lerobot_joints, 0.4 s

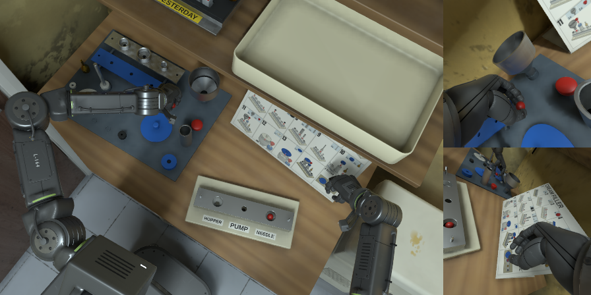R joints 107 51 -104 74 125 -63 -43, 601 -259 173, 0 0 -100, 51 86 0, 8, tips 12 29 104, 20 50 105, 5 50 105, -8 34 56, -18 32 50. L joints 110 60 -121 106 62 -55 66, 568 293 75, 0 0 -100, -99 -13 0, 13, tips 13 -25 104, 20 -50 105, 6 -52 105, -8 -33 50, -18 -33 45. Torso joints 719. Base. Camera 182 -125 1251, 29 17 -94, 60 -79 5
{"right_j1.pos": 106.9, "right_j2.pos": 51.0, "right_j3.pos": -104.2, "right_j4.pos": 73.8, "right_j5.pos": 124.9, "right_j6.pos": -63.3, "right_j7.pos": -43.3, "right_grip.pos": 10, "right_thumb_x.pos": 12.4, "right_thumb_y.pos": 29.4, "right_thumb_z.pos": 104.2, "right_index_x.pos": 20.3, "right_index_y.pos": 49.8, "right_index_z.pos": 105.1, "right_middle_x.pos": 5.2, "right_middle_y.pos": 50.0, "right_middle_z.pos": 104.9, "right_ring_x.pos": -8.3, "right_ring_y.pos": 33.8, "right_ring_z.pos": 55.6, "right_little_x.pos": -18.0, "right_little_y.pos": 32.5, "right_little_z.pos": 50.1, "left_j1.pos": 110.1, "left_j2.pos": 59.5, "left_j3.pos": -120.5, "left_j4.pos": 106.0, "left_j5.pos": 61.6, "left_j6.pos": -55.0, "left_j7.pos": 65.9, "left_grip.pos": 16, "left_thumb_x.pos": 12.8, "left_thumb_y.pos": -25.3, "left_thumb_z.pos": 103.7, "left_index_x.pos": 20.2, "left_index_y.pos": -50.4, "left_index_z.pos": 104.8, "left_middle_x.pos": 5.6, "left_middle_y.pos": -51.8, "left_middle_z.pos": 105.2, "left_ring_x.pos": -8.2, "left_ring_y.pos": -33.4, "left_ring_z.pos": 50.1, "left_little_x.pos": -17.8, "left_little_y.pos": -33.2, "left_little_z.pos": 45.5, "t1.pos": 719.0, "forward.pos": 0.0, "left.pos": 0.0, "turn_left.pos": 0.0}

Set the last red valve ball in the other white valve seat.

{"right_j1.pos": 106.9, "right_j2.pos": 51.0, "right_j3.pos": -104.2, "right_j4.pos": 73.8, "right_j5.pos": 125.0, "right_j6.pos": -63.3, "right_j7.pos": -43.3, "right_grip.pos": 10, "right_thumb_x.pos": 12.2, "right_thumb_y.pos": 29.4, "right_thumb_z.pos": 104.4, "right_index_x.pos": 20.4, "right_index_y.pos": 49.3, "right_index_z.pos": 105.3, "right_middle_x.pos": 6.0, "right_middle_y.pos": 49.4, "right_middle_z.pos": 105.0, "right_ring_x.pos": -8.4, "right_ring_y.pos": 34.6, "right_ring_z.pos": 55.3, "right_little_x.pos": -17.8, "right_little_y.pos": 32.5, "right_little_z.pos": 50.7, "left_j1.pos": 118.6, "left_j2.pos": 54.1, "left_j3.pos": -116.9, "left_j4.pos": 118.6, "left_j5.pos": 66.4, "left_j6.pos": -68.2, "left_j7.pos": 77.6, "left_grip.pos": 0, "left_thumb_x.pos": 12.8, "left_thumb_y.pos": -35.4, "left_thumb_z.pos": 100.7, "left_index_x.pos": 19.2, "left_index_y.pos": -46.4, "left_index_z.pos": 103.8, "left_middle_x.pos": 5.4, "left_middle_y.pos": -45.6, "left_middle_z.pos": 103.0, "left_ring_x.pos": -8.1, "left_ring_y.pos": -34.6, "left_ring_z.pos": 47.4, "left_little_x.pos": -17.9, "left_little_y.pos": -34.2, "left_little_z.pos": 43.5, "t1.pos": 718.9, "forward.pos": 0.0, "left.pos": 0.0, "turn_left.pos": 0.0}
